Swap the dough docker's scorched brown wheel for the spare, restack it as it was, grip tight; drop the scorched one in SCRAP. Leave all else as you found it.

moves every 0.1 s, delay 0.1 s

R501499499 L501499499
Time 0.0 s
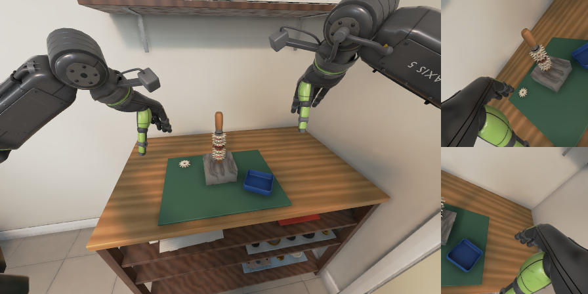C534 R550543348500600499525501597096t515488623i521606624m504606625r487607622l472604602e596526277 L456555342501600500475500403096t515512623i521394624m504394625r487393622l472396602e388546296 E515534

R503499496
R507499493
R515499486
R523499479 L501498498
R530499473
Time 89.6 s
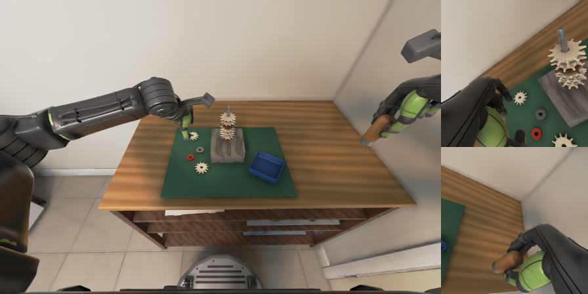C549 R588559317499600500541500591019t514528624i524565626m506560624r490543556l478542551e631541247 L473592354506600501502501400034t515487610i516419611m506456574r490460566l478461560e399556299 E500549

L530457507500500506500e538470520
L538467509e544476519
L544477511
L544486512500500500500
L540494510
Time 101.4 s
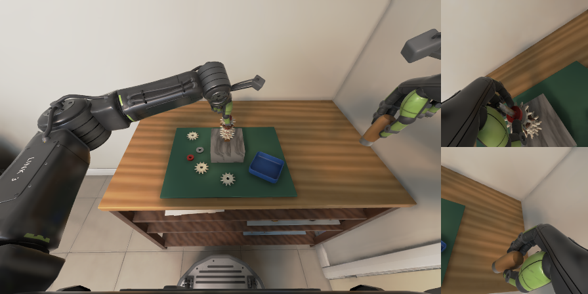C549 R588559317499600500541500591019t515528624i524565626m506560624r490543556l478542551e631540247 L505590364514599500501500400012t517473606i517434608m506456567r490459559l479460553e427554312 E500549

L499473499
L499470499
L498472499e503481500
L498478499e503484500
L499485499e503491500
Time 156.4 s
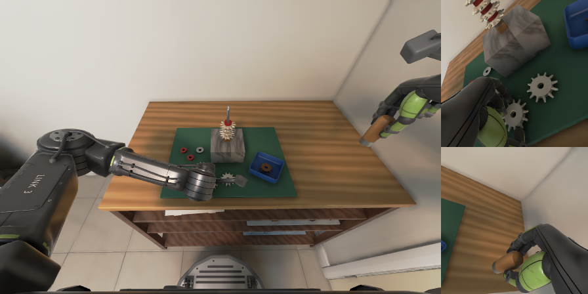C549 R588559317499600500541500591019t514528624i524565626m506560624r490543556l478542551e631540247 L489633323500600500506500400029t516483608i516423610m506456574r490460566l479461560e416569306 E500549

hold
Lt501497499l500500501
Lt501495499r501500500
Lm500500499
Lt501495499
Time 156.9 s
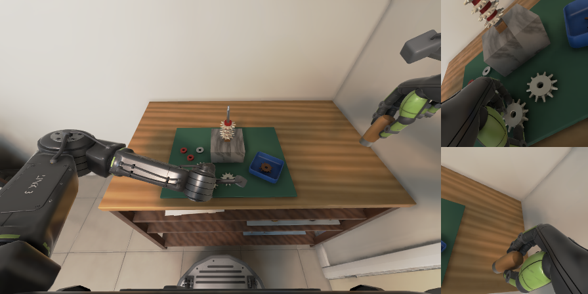C549 R588559317499600500541500591019t514528624i524565626m506560624r490543556l478542551e631540247 L489634323500600500506500400025t516482607i516427608m506456575r490460566l478461560e416569306 E500549

hold
L499494500t501495499
L499487499t500499499i501502499e501489503
Rt505522493 L499476499t500496499i501505498m500500499r500500499l500500499
L500466500t500494498i501507497m500500497r500500497l501500497
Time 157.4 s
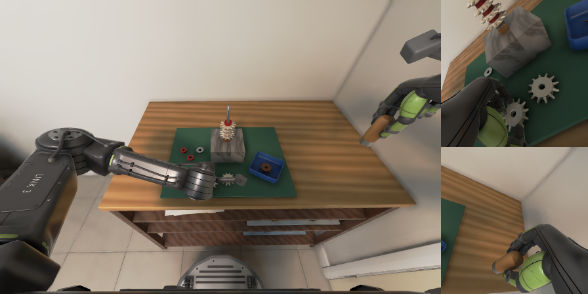C549 R588559317499600500541500591019t514528624i524565626m506560624r490543556l478542551e631540247 L489631323500600500506500400025t517481607i516427609m506456574r490460566l479461560e416567307 E500549

L500456502t500493498i501508497
L501450504m500500497r500500497l501500497
L502448508500501501500m500500497r500500497e500467503
Re500500500 L503448511m500500497l500500498e501466502
L504448513500501500500m500500497r499500497l500500498e502468500
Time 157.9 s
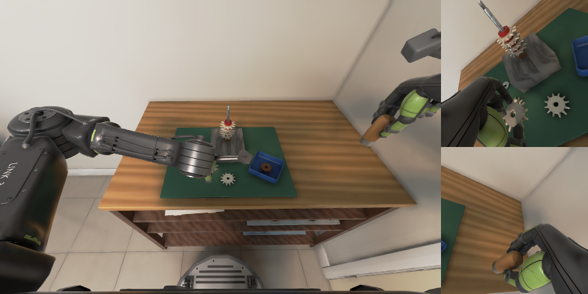C549 R588559317499600500541500591019t515528624i524565626m506560624r490543556l478542551e631540247 L489608325500600500505500400024t516481607i517427608m506456570r491460562l479461556e415553308 E500549

L505449514500502500500
L505450515m500500497r500499497l500499498
L505450517500501500500
L507454523500501500500m500500497r500499498l500499498
L510460530500502500500
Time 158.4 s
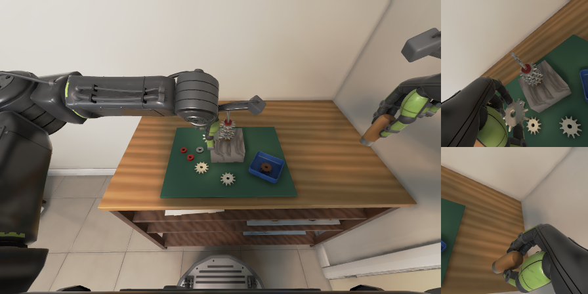C549 R588559317499600500541500591019t515528624i524565626m506560624r490543556l478542551e631540247 L492580334500600500503500400024t516481607i517427608m506456565r490459558l479460553e417538308 E500549

L513469538
L515478543m500499499r500499499l500499499e523489504
L515489542
L513496538
L509499527r499498499
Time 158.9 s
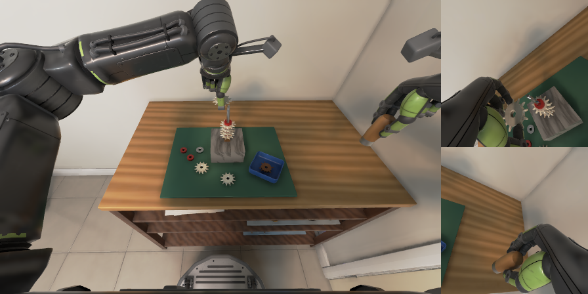C549 R588559317499600500541500591019t515528624i524565626m506560624r490543556l478542551e631540247 L500565354500600499501499400025t516481607i517427608m506455563r490458556l478458551e427531309 E500549

L505500517
L501500507
hold
hold
hold
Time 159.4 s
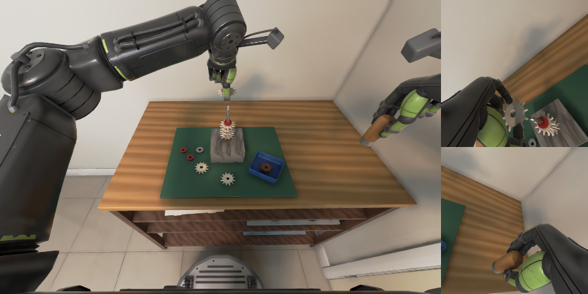C549 R588559317499600500541500591019t515528624i524565626m506560624r490543556l478542551e631540247 L503565363500600499501499400025t516481607i517427608m506455563r490457556l478458551e433532311 E500549

L500505499501501500500
L502511499501502500500
L502518499500503500500
L502521499500503499500
L501519499500502499500
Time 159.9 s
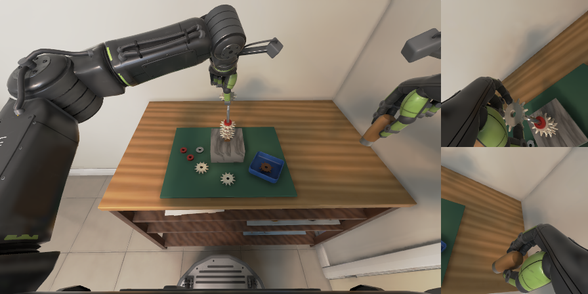C549 R588559317499600500541500591019t515528624i524565626m506560624r490543556l478542551e631540247 L504570363500600500498500400025t516481607i517427608m506455563r490457556l478458551e432535311 E500549

L500513499500501500500
L500510499500501500500e501503501
Rt503522493 L500509499e499501500
L499510499e501504501
L498512498
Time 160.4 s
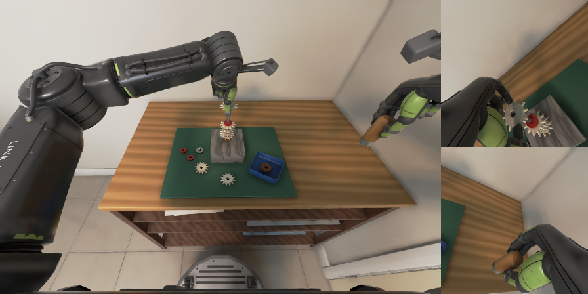C549 R588559317499600500541500591019t515528624i524565626m506560624r490543556l478542551e631540247 L505579363500600500496500400025t516481607i517427608m506455563r490457556l478458551e432539312 E500549

L499515499
L499519499
L500520498
L500519498
L499516499
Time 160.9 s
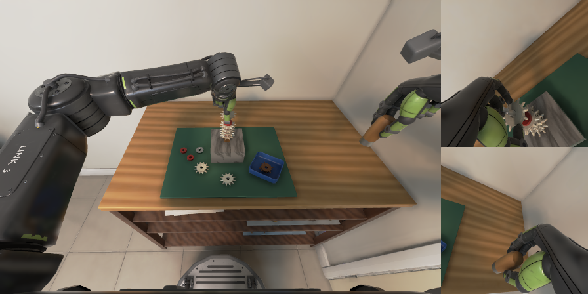C549 R588559317499600500541500591019t514528624i524565626m506560624r490543556l478542551e631540247 L505588363500600500496500400025t516481607i517427608m506455563r490457556l478458551e431544312 E500549

L500515498
L500508499t499496500i500504500m500500502r500501502l500501501
Lt499502502i499498502m500501504r500503506l501501502
L500498499t499506503i499493503m500501510r500502508l501502507
L500497499t499507503i499492503m500501507r500501507
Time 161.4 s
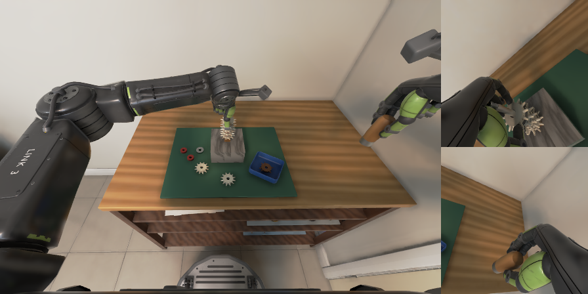C549 R588559317499600500541500591019t514528624i524565626m506560624r490543556l478542551e631540247 L505593363500600500496500400025t516481608i516427609m506456564r490458558l478459552e431547312 E500549

L500497499i499493502m500500505
Li500497500m500500505r500500502l500500502
Li500500499m500499505
Li500501500m500499506
L499497499t500499500
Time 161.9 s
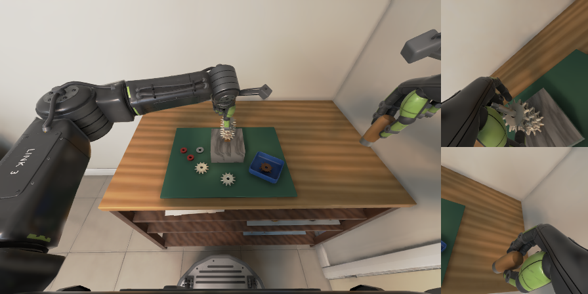C549 R588559317499600500541500591019t514528624i524565626m506560624r490543556l478542551e631540247 L505593363500600500496500400035t515488611i515418611m506457574r490459566l478461559e431547312 E500549

L499493499
L499487499
L500477499e502485499
L499469499
L499463499
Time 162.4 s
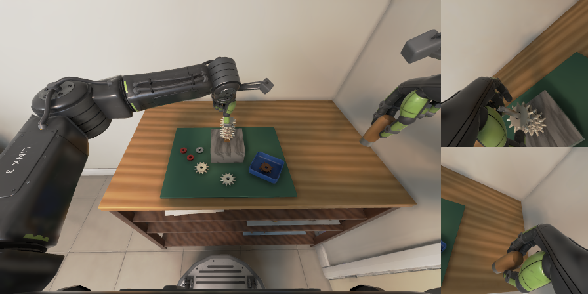C549 R588559317499600500541500591019t514528624i524565626m506560624r490543556l478542551e631540247 L505587363500600500496500400034t515487611i515419611m506456578r490459566l478460559e431544312 E500549

L497462499t501495496i501506496m500500497
L489467499t502489496i502512496
L480475499t502491497i501507498m500501497
L466486499t500497499i500502499m500501498
L455496500t500500499i500502500m500500499e462500490
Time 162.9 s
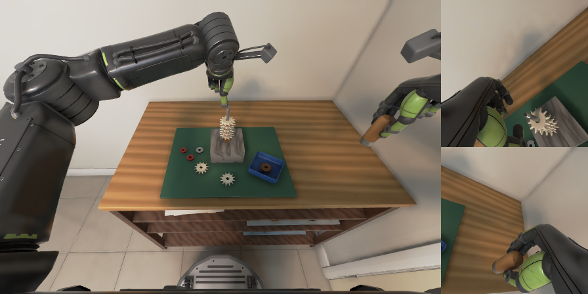C549 R588559317499600500541500591019t514528624i524565626m506560624r490543556l478542551e631540247 L501570363500600500496500400021t517478607i517429608m506456575r490459566l478460559e428536311 E500549

L450508499t500499500
L452516499
L457527499500499498500i500502499
L463535499500498496500t501497499i501504499m500500499r500500499l501500499
L470542499499498495500t500500499i500501500m500500501r500501500l501500501
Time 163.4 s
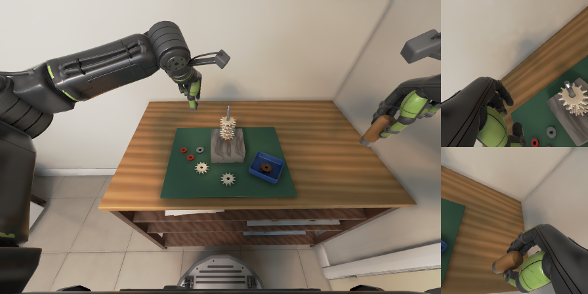C549 R588559317499600500541500591019t514528624i524565626m506560624r490543556l478542551e631540247 L477576363502600500496501400018t517477607i517431608m506456574r490459566l478460559e407541304 E500549

L474545499499498495500t500499500i500499500m500500501e475522485
L476546498500498496500r500500501
L477546498500499496500i500499500
L479547498500499495500
L481547499500498496500
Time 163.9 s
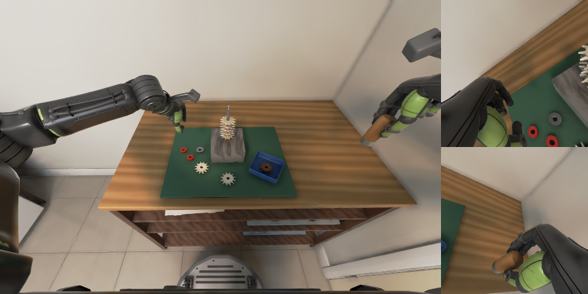C549 R589559317499600500541500591019t514528624i524565626m506560624r490543556l478542551e631540247 L463600363510600500500500400016t517475606i517431607m506456575r490460566l479461560e394554296 E500549

L487545499500499498500
L493540499501500499500e498516495
L497529499
L499517499
L500507499500500500500
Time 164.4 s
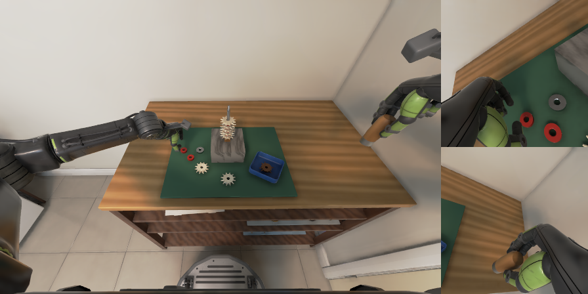C549 R588559317499600500541500591019t514528624i524565626m506560624r490543556l478542551e632540247 L457623363514599500501500400016t517475606i517431607m506456575r490460566l479460560e391565291 E500549

hold
L499499499
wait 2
L501503499
L503508499
L503512499
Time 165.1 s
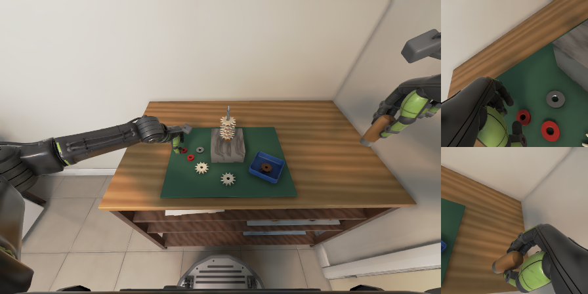C549 R589559317499600500541500591019t514528624i524565626m506560624r490543556l478542551e631540247 L458627363514599500501500400016t517475606i517431607m506456575r490460566l479460560e391566291 E500549

L503512499
L501511498
L500508499
L499504499
hold
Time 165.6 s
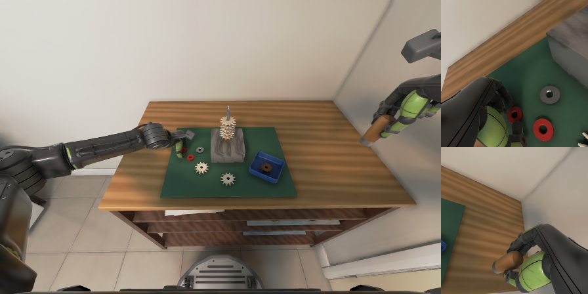C549 R588559317499600500541500591019t514528624i524565626m506560624r490543556l478542551e631540247 L459633363514599500501500400016t517475606i517431607m506456575r490460566l479460560e393570292 E500549

Rt505522493
Lt500495500i500505500
hold
Lt501496500i501505500
Lt500501499i500501499
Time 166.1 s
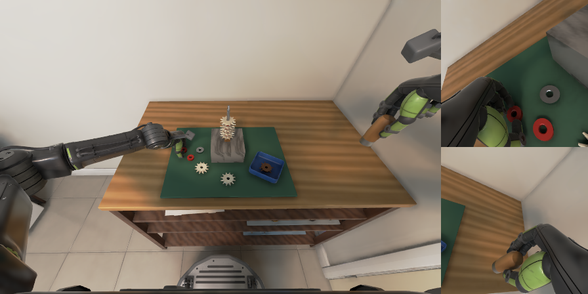C549 R588559317499600500541500591019t515528624i524565626m506560624r490543556l478542551e631540247 L459633363514599500501500400012t517472607i517434608m506456575r490460566l479460560e393570292 E500549

Lt500498498i500503498m500500498r500500498l500500498
Lt500497498i500504498m500500497r500500497
Lm500500497r500500497l500500497
Lt501496499i501505499m500500497r500500497
Lt500497499i500504499m500500497r500500497l501500498
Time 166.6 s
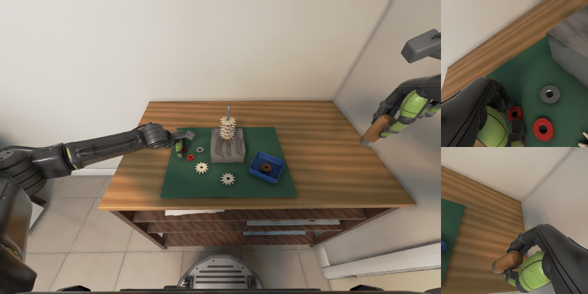C549 R588559317499600500541500591019t515528624i524565626m506560624r490543556l478542551e631540247 L459633363514599500501500400012t517472606i517434607m506456571r490460563l479460557e393570292 E500549

Lt500498499i501503499m500500497r500500497l500500498
Lm500500497r500499498l500500498
L500499499l500499498
L500494499i500503499r500499499
L500487499
L499477500
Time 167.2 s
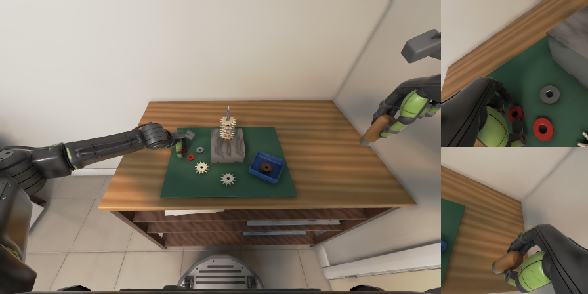C549 R589559317499600500541500591019t515528624i524565626m506560624r490543556l478542551e631540247 L459632363514599500501500400012t518472606i518434608m506456567r490459560l479460554e393569292 E500549

L499468500
L501458499e498480503
L504451499e500475505
L509449500e505476508
L514450500e507477509
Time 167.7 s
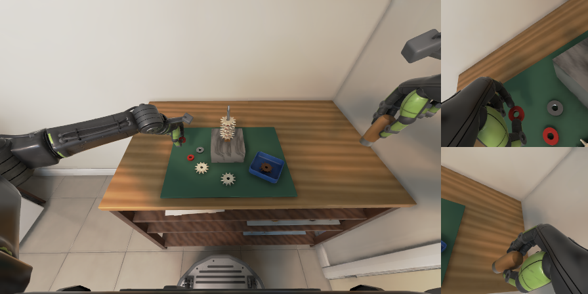C549 R589559317499600500541500591019t515528624i524565626m506560624r490543556l478542551e632540247 L460613363514599500501500400011t518472606i517435608m506456567r490459559l479459554e391561293 E500549

L516451499
Rt503522493 L517451499
L519451500
L521453500
L527457500
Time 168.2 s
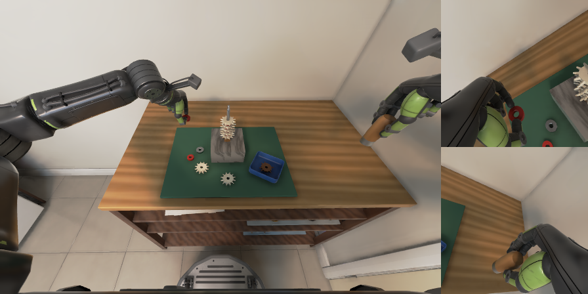C549 R588559317499600500541500591019t514528624i524565626m506560624r490543556l478542551e631540247 L469587363514599500501500400011t518472606i517435608m506456567r490459559l479459554e397549298 E500549

L535463499e530477516
L542473499
L545481499
L544490499
L539495499
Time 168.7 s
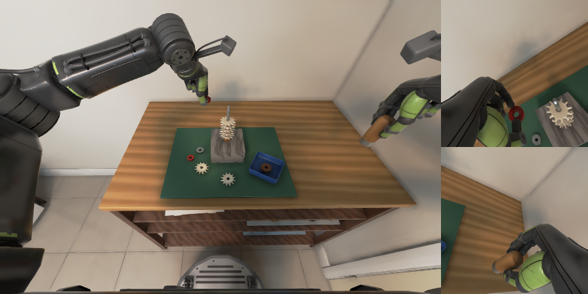C549 R588559317499600500541500591019t514528624i524565626m506560624r490543556l478542551e631541247 L489570363514599500501500400011t518472606i517435608m506456567r490459559l479459554e414539307 E500549

L527499499
L516499499
L506499499t499498500i501504499
hold
hold
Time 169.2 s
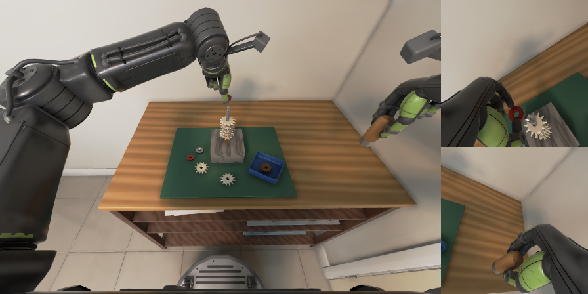C549 R588559317499600500541500591019t514528624i524565626m506560624r490543556l478542551e631540247 L503569363514599500501500400011t517472606i518435608m506456567r490459559l479459554e426538310 E500549

hold
L499499499501499497500
L499499499501499494500e492502498
L498499498501500491500
L497499498501500489500
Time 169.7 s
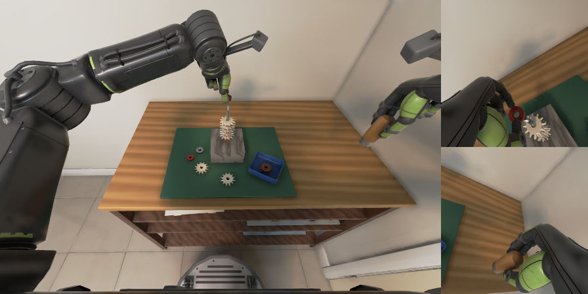C549 R588559317499600500541500591019t514528624i524565626m506560624r490543556l478542551e631540247 L503569363518598501502501400011t517472607i518435608m506456567r490459559l479459554e424538310 E500549

L497499499501500490500
L498499499501500492500
hold
hold
hold
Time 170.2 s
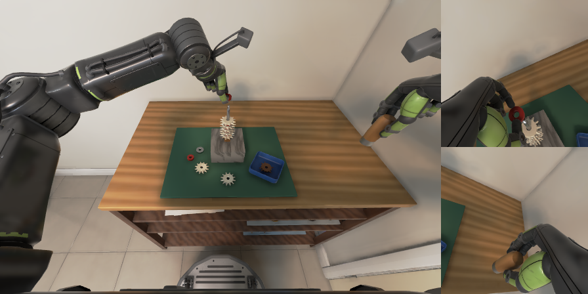C549 R588559317499600500541500591019t514528624i524565626m506560624r490543556l478542551e631540247 L503568363533595502502502400011t517472607i518435608m506456567r490459559l479459554e418542309 E500549

hold
L500504500
L501510500
L502514500
L502514500
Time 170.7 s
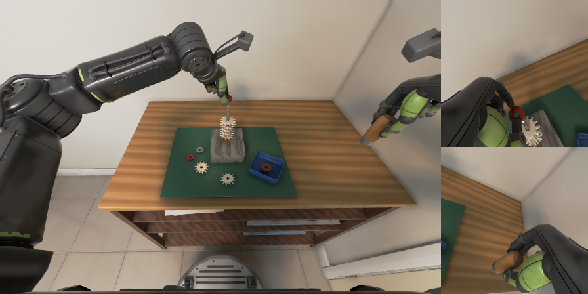C549 R588559317499600500541500591019t514528624i524565626m506560624r490543556l478542551e631540247 L503571363533595502502502400011t517472607i518435608m506456567r490459559l479459554e418543309 E500549

L501512500
L499510499
L499509499
L499510499501500499500
L499513498
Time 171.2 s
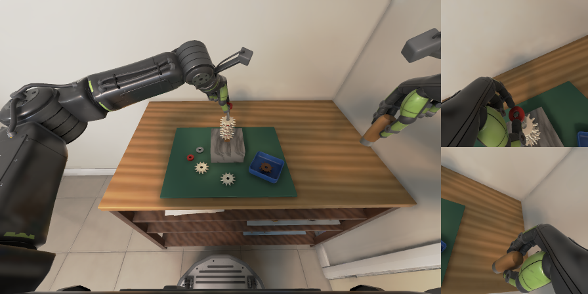C549 R588559317499600500541500591019t514528624i524565626m506560624r490543556l478542551e631540247 L504578364532595502502502400011t517472607i518435608m506456567r490459559l479459554e418547309 E500549

L498516498
L499518499e500506500
L499519499
L499515499
L499512499t501498499i500502499
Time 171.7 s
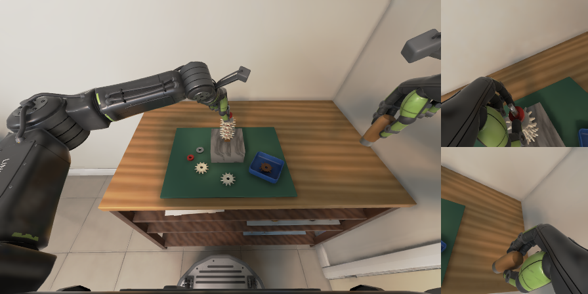C549 R588559317499600500541500591019t514528624i524565626m506560624r490543556l478542551e631540247 L504587364533594503502503400011t517472607i518435608m506456567r490459559l479459554e417552309 E500549

L499506499t500499500i500501500
Lt500501500i500499500
Lt499504500i500497500
Lt499505500i500496500
Lt499503500i499496500
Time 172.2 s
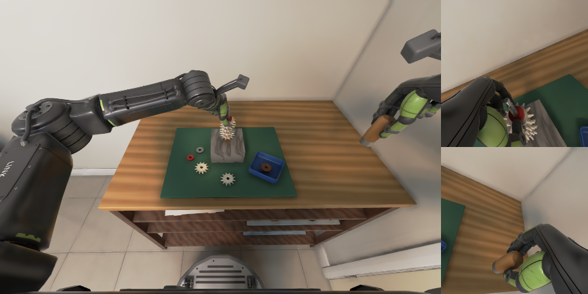C549 R588559317499600500541500591019t514528624i524565626m506560624r490543556l478542551e631540247 L504591364533594503502503400013t517473607i518434608m506456567r490459559l479459554e417554309 E500549

L499498499t500501500m500500504r500500502l500500502
Lm500500505r500500503
Lt501499500m500500505r500500504
Lm500500503l500500502
Lm500500502r500500502
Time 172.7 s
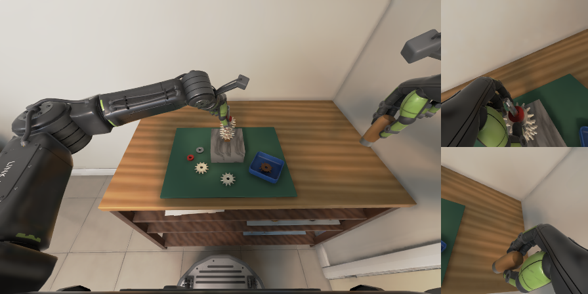C549 R588559317499600500541500591019t514528624i524565626m506560624r490543556l478542551e631540247 L504591364533594503502503400018t517476607i517430608m506456572r490459562l478459556e417554309 E500549

Lr500500502l500500502
Lm500500501
L499498499r500501501
L499493499r500501501l500501501
L499486499
L499476499
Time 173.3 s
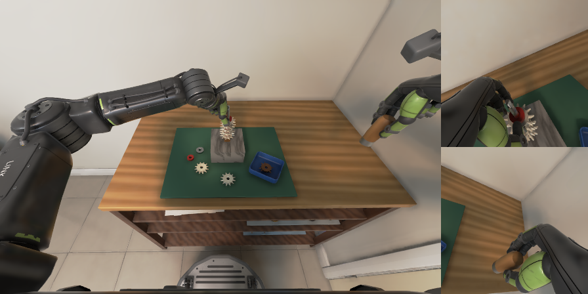C549 R588559317499600500541500591019t514528624i524565626m506560624r490543556l478542551e631540247 L504589364533594503502503400017t517475607i517430608m506456574r490460566l478460559e417553309 E500549

L499468499l501501501
L499463497
L498463494t499506500i499494500e503479500
L498472483t498512503i498489503e498482498
L499483471e495488497
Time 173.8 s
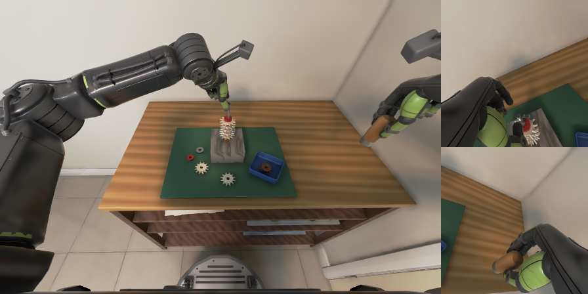C549 R588559317499600500541500591019t514528624i524565626m506560624r490543556l478542551e631540247 L504572362533594503502503400022t517479607i516427608m506456574r490460566l479461560e418545309 E500549

L499494458e491494496
L499503451
L499517453499501503500
L500530460499501506500
L501542470498500510500
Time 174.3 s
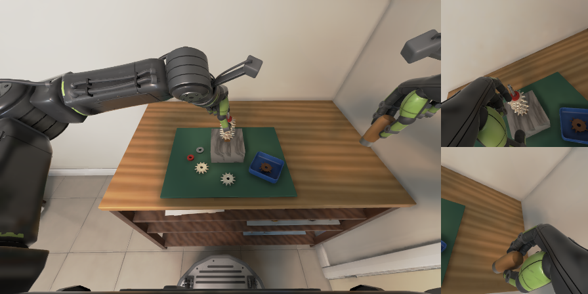C549 R588559317499600500541500591019t514528624i524565626m506560624r490543556l478542551e631540247 L504575340530595503501503400034t515487610i515419611m506456574r490460566l479461560e414543308 E500549

L501548479498500512500e518510507
L501551485499500512500
L501551488500500512500
L501552488499500512500
L501551490499500511500e523520505
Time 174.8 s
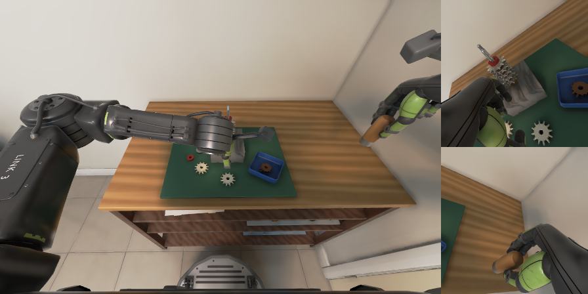C549 R588559317499600500541500591019t514528624i524565626m506560624r490543556l478542551e631540247 L504602330509600501501501400034t515487610i515419611m506456574r490460566l479461560e423551311 E500549

L500547493500500507500e517521502
L500542496e507521500
L499531498
L498518498
L499507499
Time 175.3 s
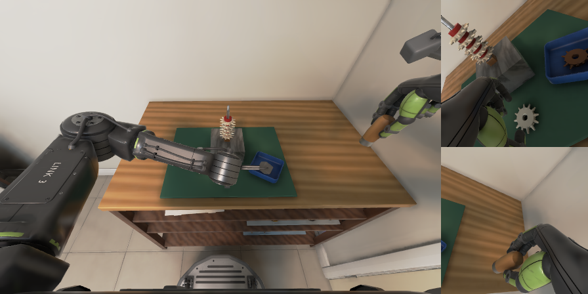C549 R588559317499600500541500591019t514528624i524565626m506560624r490543556l478542551e631540247 L504625328500600500501500400034t515487610i515419611m506456574r490460566l479461560e430562312 E500549

hold
hold
hold
L500503499500499500500
L500508499500498500500
L501511499500498500500
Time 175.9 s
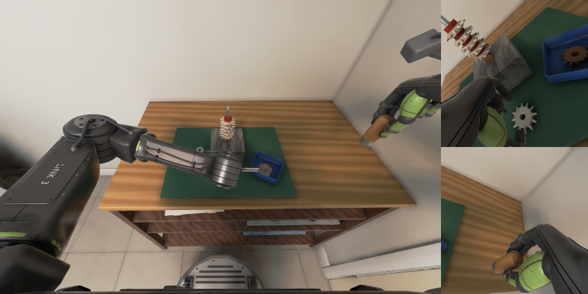C549 R588559317499600500541500591019t514528624i524565626m506560624r490543556l478542551e631540247 L504626328500600500502500400034t515487610i515419611m506456574r490460566l479461560e430563312 E500549

L501512499500498500500
L500510499
L499508499t501495497i501506497
L499505499t501494499i500501500
L499502499t500496499i500503499m500500499r500500499l500500499
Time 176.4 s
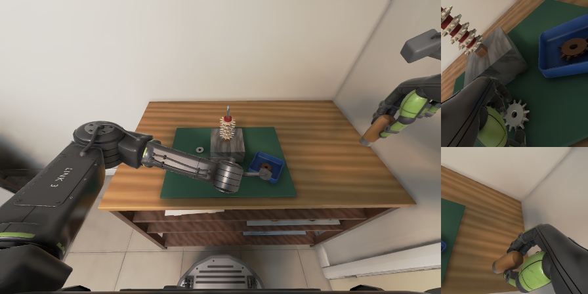C549 R588559317499600500541500591019t514528624i524565626m506560624r490543556l478542551e631540247 L505633328500600500505500400032t516486609i515421610m506456574r490460566l479461560e432568311 E500549

Rt505522493i497482493m501496498 L499500499t500497498i501508498m500500501r500499500l500499500
L499500499t500501499i500501499m500500499
Lt500496498i501505497m500500498r500500498l500500498
Lt501491498i501506497m500500497r500500497l501500497
Lm500500497
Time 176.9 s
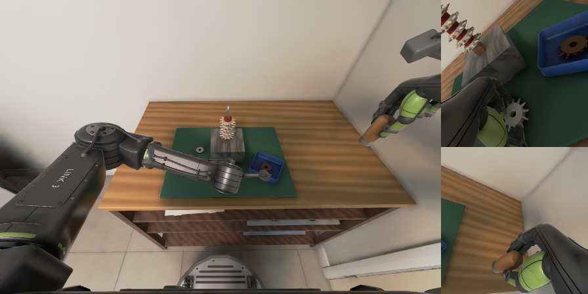C549 R588559317499600500541500591019t515528624i524565625m506560624r490543556l478542551e631540247 L505634328500600500505500400026t516482607i516426608m506456573r490459565l479460559e432568311 E500549

Lm500500497r500500497l501499498
L499498499m500500497r500500497l500500498
L499494499m500500497l500500498
L499487500m500500497r500500497l500500498
L499477500e499485503
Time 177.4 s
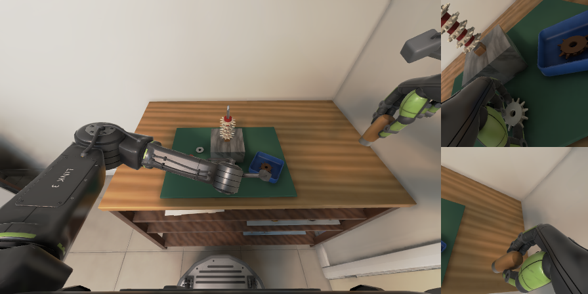C549 R588559317499600500541500591019t516528624i524565625m507560624r490543556l478542551e631540247 L505633328500600500505500400024t516480607i516426607m506456568r490460561l479460555e432568311 E500549

L499468500m500500497r500499497l500499498e499478504
Rt503523493i497482494m500496499 L499458500
L499451501
L499448504m500499498r499499499l500499498
Re500500500 L499448506500501500500e497470500
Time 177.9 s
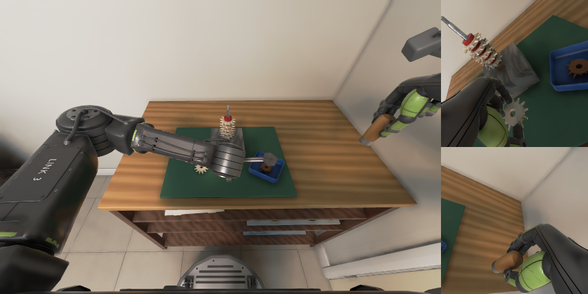C549 R588559317499600500541500591019t515528624i524565626m507560624r490543556l478542551e631540247 L505614328500600500505500400024t516480607i516426607m506456564r490459557l479459552e430557312 E500549

L498449507e497468499
L498449508500501500500r500499499
L499449509
L499449512500501500500
L498453519
